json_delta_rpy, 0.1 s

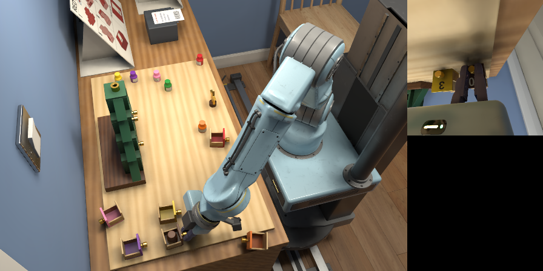R 502 280 832, 48 1 -88, -3 100 0, 11. Camera 552 618 1678, -16 -59 -79, -97 25 0

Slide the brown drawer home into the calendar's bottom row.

{"arm": {"position": {"x": -0.2, "y": -0.3, "z": 10.4}, "grip": 0.00}}
